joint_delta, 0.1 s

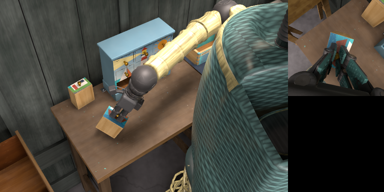R joints 72 -5 78 121 48 78 73, 327 351 957, 15 40 -90, 84 -53 -10, 10. Torso joints 787. Camera -401 429 1899, 64 -16 -75, -23 -97 0

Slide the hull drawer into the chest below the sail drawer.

R529544449550378450436490
